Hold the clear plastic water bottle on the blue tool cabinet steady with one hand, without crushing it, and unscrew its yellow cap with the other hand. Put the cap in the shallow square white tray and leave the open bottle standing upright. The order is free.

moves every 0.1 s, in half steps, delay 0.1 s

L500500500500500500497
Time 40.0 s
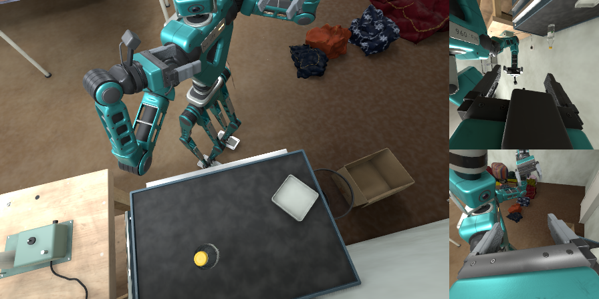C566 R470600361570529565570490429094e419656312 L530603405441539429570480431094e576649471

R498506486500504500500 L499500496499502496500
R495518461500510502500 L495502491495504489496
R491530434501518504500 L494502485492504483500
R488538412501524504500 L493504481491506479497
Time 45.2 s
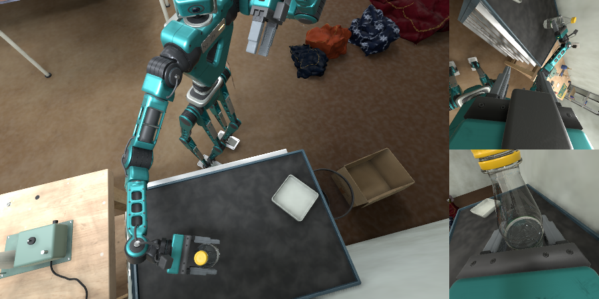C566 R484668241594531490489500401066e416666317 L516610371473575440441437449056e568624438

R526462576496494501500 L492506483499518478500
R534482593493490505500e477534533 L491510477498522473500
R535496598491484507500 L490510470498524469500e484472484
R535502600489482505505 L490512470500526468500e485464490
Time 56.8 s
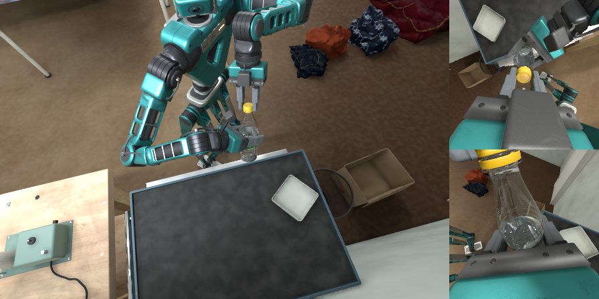C566 R517662336578549538558465426063e410671323 L510636344502591458405515528032e551612421

hold
hold
hold
L500500500499484506493
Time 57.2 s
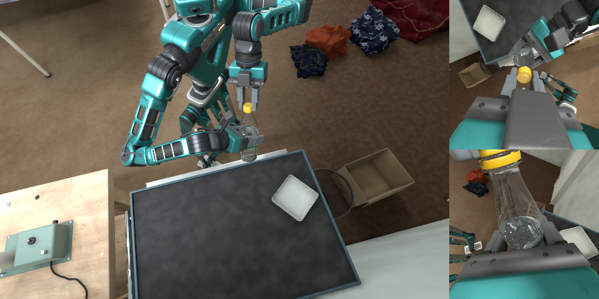C566 R517662336578549538558465427063e410671323 L510636344502591458405515528030e551612421

L500500500498464516504
R500498498498504498500 L500498500498434530500
L500498500498410542500
L500498500498402546500e499508496
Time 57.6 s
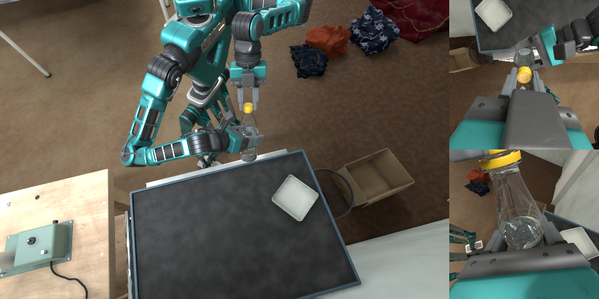C566 R517662336578550539559465427063e410671323 L510636344503591458400500494030e551612421

L502500500498404544500
L502500500496404544500
L502498500498404544500
L502498500498404544500
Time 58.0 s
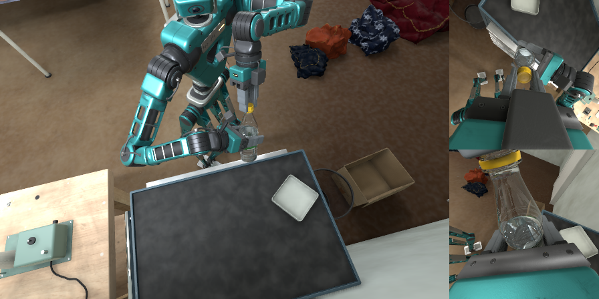C566 R517662336579549537557465426063e410671323 L510635344502591458436469429030e551613421

L500500500498404542500e501488506
R500498500498500498500 L502500502498404542500
L502498502498404544500
L502500502498404544500
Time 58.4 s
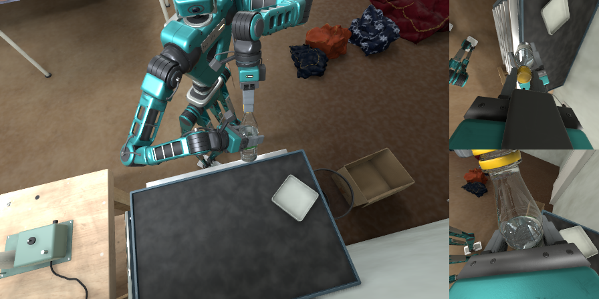C566 R517662336579549537557464426063e410671323 L510635344502591458512458410030e551612421

R498498500 L500500500498404544500
L500498502498404544500
L500498502498406542500
L502500502498406542500
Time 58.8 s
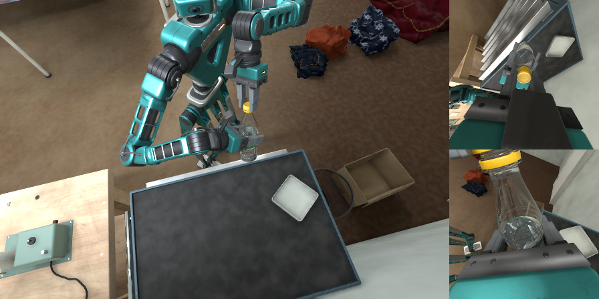C566 R517662336579550537557464426063e410671323 L510635344502591458580473447030e551613421

L502500500498404544500e499508496
L500500500498404544500e500500500
L500500502498404544500e501486506
L500500502498404544500
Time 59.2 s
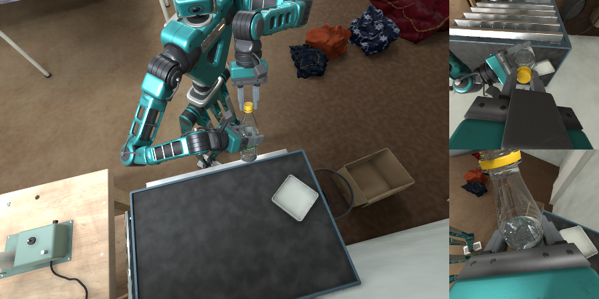C566 R517662336579549537557464426063e410671323 L510635344502591458598505517030e551613420

L500498502498404544500
L500500500498406544500
L500500502498406544500
L500500502498404544500
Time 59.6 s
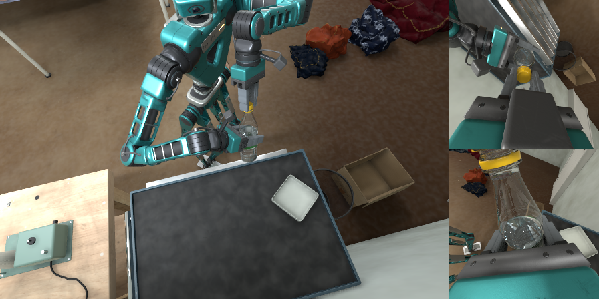C566 R517662336579549537557464426063e410672323 L510635344502591458555534576030e551612421

L500498502498404544500
L500498502498406544500
L500496502498408542500
R500498500500498500500 L500492502499422536500
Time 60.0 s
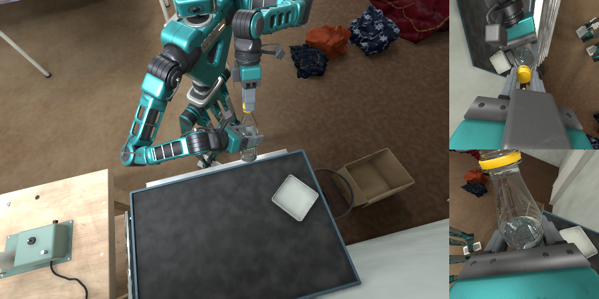C566 R517662336579549537557464426063e410672324 L510635344503591458478542588030e551613421

L500492502498442526500e499508496
L500496502498470514500e499506496
L498500502499490504500
hold
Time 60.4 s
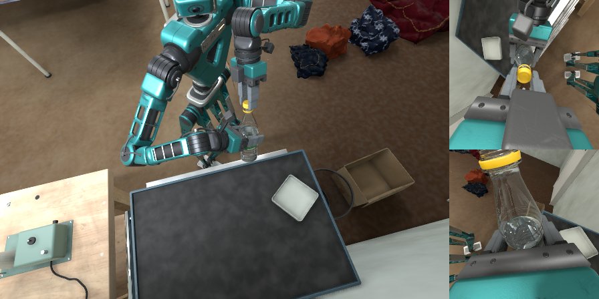C566 R517662336579549538558464427063e410672323 L510633345503591458442536573030e551614420

hold
L501486506e503482508
L500470514500502500500e504466517
L500462514500506498500e500466514
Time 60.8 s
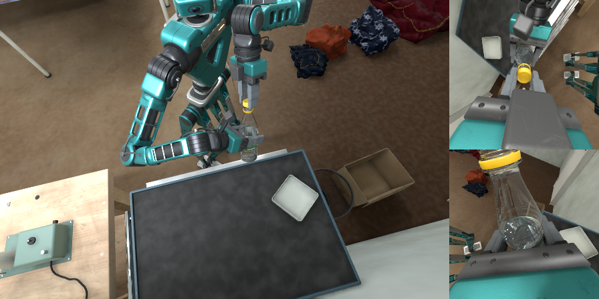C566 R517662336579549538558464427063e410671323 L510631346503591458442536573030e551612421

R498500498 L501462506501510496500
R493500479502506500500 L509462481497522492500
R486498456506514501500 L514464456494536485500
R479498435510522501500 L519482436493546479500
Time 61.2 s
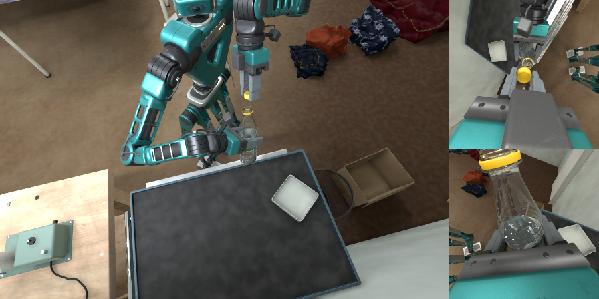C566 R516662333580548536555465424063e409672324 L511623344502590457454539580030e550606422

R473498420512526500500 L518506428489552476500
R472498411512528498500 L517528432487556474500
R472496409512528498500 L516540442488558472500
R470496409515526496500 L513548451486558470500
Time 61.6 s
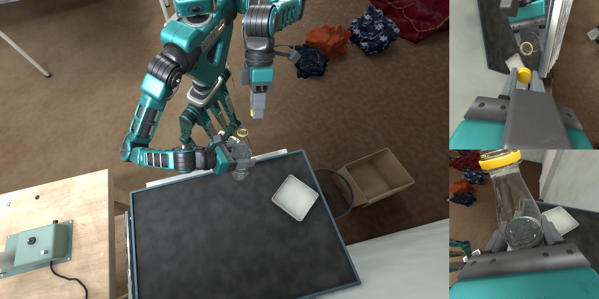C566 R510662314586545524538473412063e406675329 L515625329499587450498550587030e545607418

R470496409515526496500 L510552459486556468500
R470498409513524496500 L509554465484554468500
R470498409513524496500 L506556469484554468500
R470496411513524496500 L506556471486554466500
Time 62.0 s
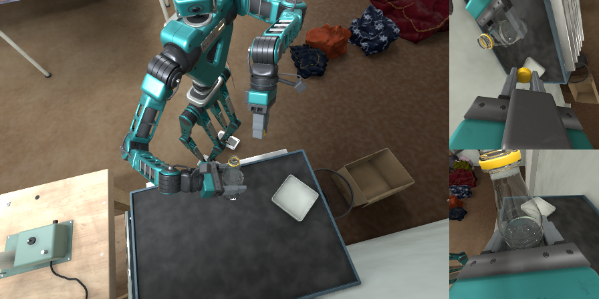C566 R503662294591540511520482404063e405676330 L517637320496581442546553571030e547615416

R470494411511522493500 L506556471485552464500
R470496411511520493500 L508558471485552464500
R470496411511520493500 L508558471485552464500
R468496409511518495500 L508562473483550461500
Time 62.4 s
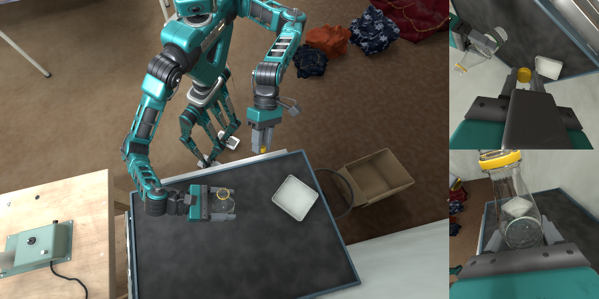C566 R496661274594535500503491400063e407675328 L519650313493576435582541539030e549623416

R468496411511516495500 L505566475481548461500
R470496411509514495500 L505572476483546461500
R471500413507512495500 L505574478485542462500
R473514420 L502570484486534468500
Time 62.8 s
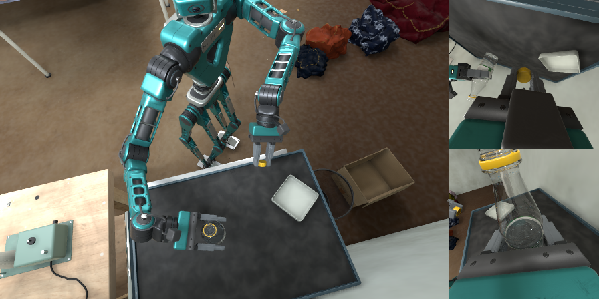C566 R489661253595531492492499400063e410670323 L520666307490570429599516502030e550633416

R475526432 L499562492489526476500
R484532457500502500500 L503548496496514487500
R493532481 L502534500499504494500
R497528494 L498516502
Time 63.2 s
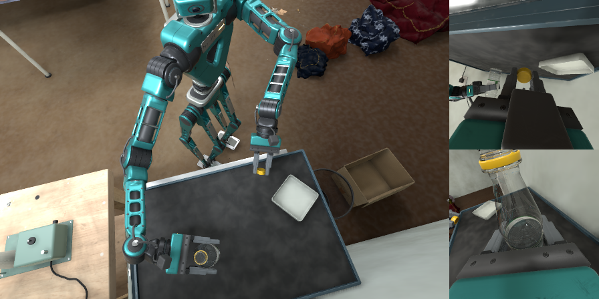C566 R484667241595531490490500401063e415664317 L521678305489567427599500485030e549640416

R498520498 L498504502500500500500
R500510500
hold
hold
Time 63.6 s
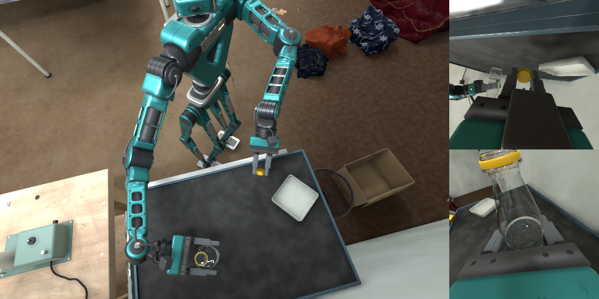C566 R484670240595531490489500401063e416665317 L520680306489567426599500485030e549641416

L500516500
L500532500
L500538498
L500538500
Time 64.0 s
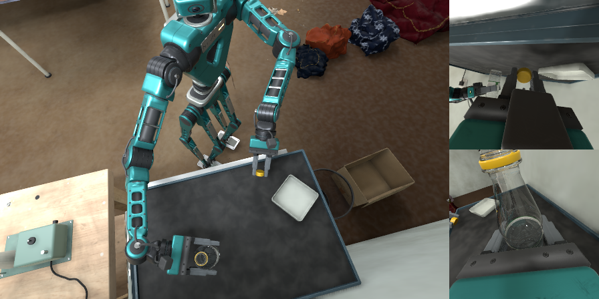C566 R484670240595531490489500401063e416665317 L520684305489567426599500485030e549643416

L500532500
L500524500
L500514500
hold
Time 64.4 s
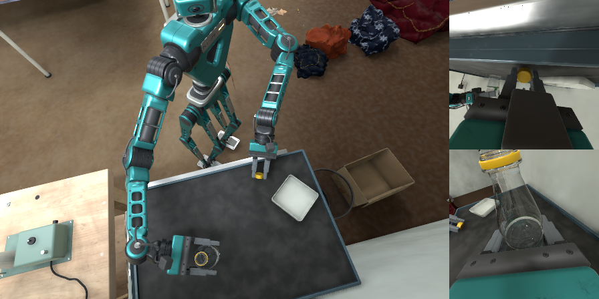C566 R484670240595531490489500401063e416665317 L520691305489567426599500485030e547647416

hold
L502500500
R500504500500500500517 L502498500500500500515
hold
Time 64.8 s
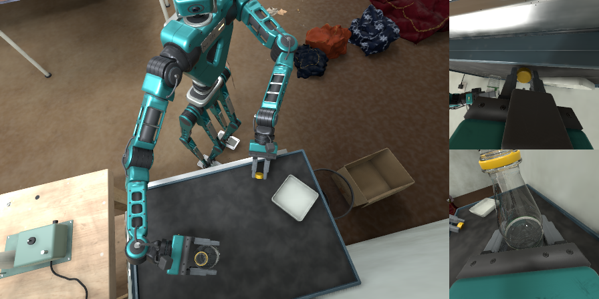C566 R484670240595531490490500401063e416665317 L521691305489567426599500485030e547647416

hold
hold
L498498500
hold
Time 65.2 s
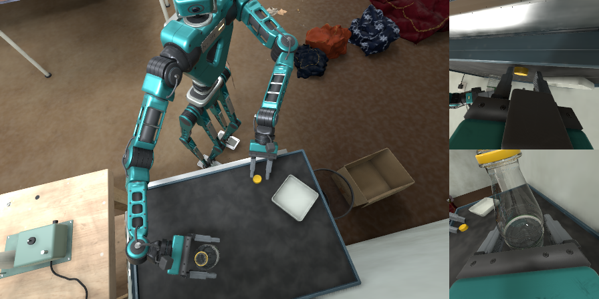C566 R484671240595531490490500401080e416666317 L521690305489567426599500485045e548647416

R496498499500500500514 L500496502500500500511
R475492503 L504478513
R449486507 L510456528
R425480514e466500515 L520442547
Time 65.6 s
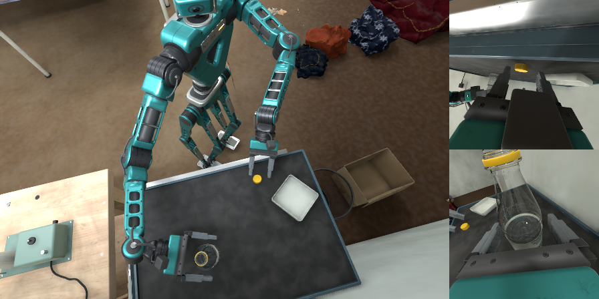C566 R480670241595531490489500401094e415665317 L521687307489567426599500485056e549646417

R414474527e458506525 L532440563
R434474556501500504500e452522542 L545448573
R464478584505502511500e450536558 L552460580
R499486599505504519500e454536558 L557468585
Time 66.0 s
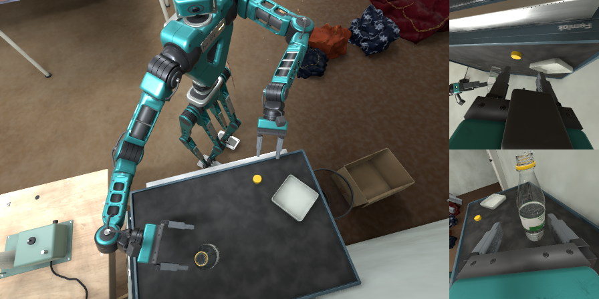C566 R465665250594533490489501401094e406668324 L529675322489567426599499485056e562639429

R526492603509504525500e463522549 L557470583
R547496599510506532500 L556472580
R558498591511508536500 L552474576
R570502580511508536500 L542480560
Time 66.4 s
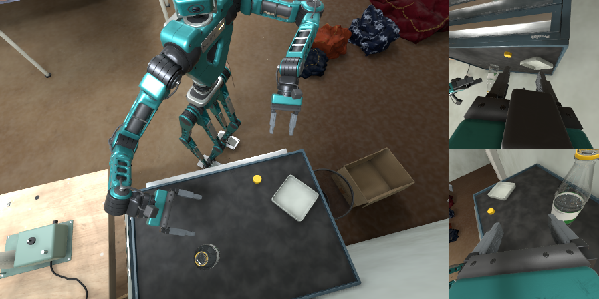C566 R471663272584553488483504401094e397672334 L542668340489566426599499485056e573636447

R579504569511508538496 L529486540
R584506562513510540500 L515494520
R587504558511512540496
R585504556509512538496
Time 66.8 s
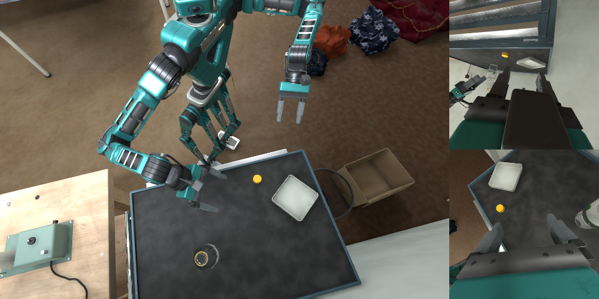C566 R489664287563576488474506404090e396659326 L547665348489567426599500485056e576635458

R583504556507510535496
R583504556508510531496
R583506554506512529496e608344464
R576526549505510525496e614384479
